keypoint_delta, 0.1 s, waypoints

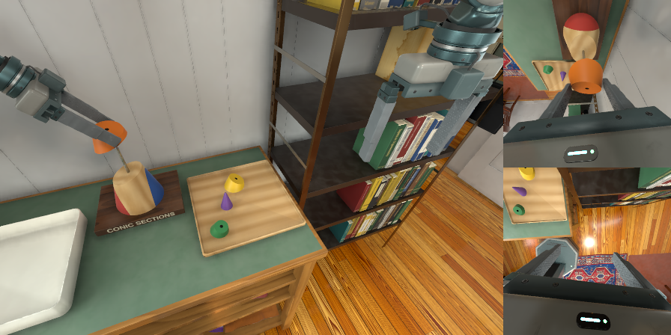R 281 267 343, 1 100 0, 99 -1 14, 128. L -339 312 472, 49 82 31, -52 0 85, 77. Base. Camera 577, 0 67 74, 100 0 0

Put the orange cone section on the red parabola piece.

R500500500499500500499500500 L501507501507500488493500510 B500500500
